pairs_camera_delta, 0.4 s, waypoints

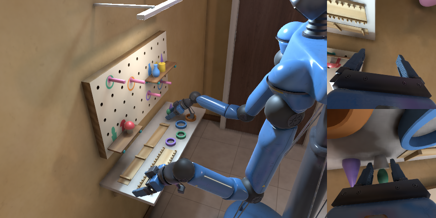R 32 40 1624, -73 50 47, -16 54 -82, 49. L -81 292 973, -67 39 63, -41 51 -75, 90. Base. Camera 949, -5 -84 -54

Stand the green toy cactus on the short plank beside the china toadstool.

R: position x=+0 y=-5 z=-5 rotation rx=+0.0 ry=+0.0 rz=+0.0 grip=-14 | L: position x=+0 y=+0 z=+0 | base forward=+0 left=+0 turn_left=+0.0
